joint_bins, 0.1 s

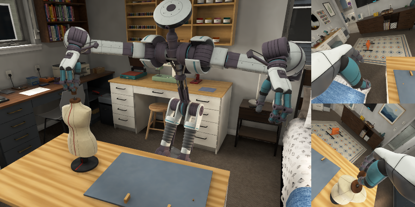R joints 117 44 -85 101 -104 69 -143, 773 -113 464, 2 -1 -100, 92 38 1, 22, tips 22 35 153, 34 76 155, 9 78 154. L joints 136 107 -98 114 69 -77 54, 503 688 430, 17 -17 -97, -73 -69 0, 76, tips 21 -10 154, 30 -106 155, 6 -106 155. Torso joints 513. Camera 1344 821 754, -74 -57 -35, -60 80 -2

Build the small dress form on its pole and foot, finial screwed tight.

126 132 129 129 133 125 118 15 128 128 128 128 128 128 128 128 128 128 128 128 128 128 128 128 163 128 128 128 128 128 128 128 128 128 128
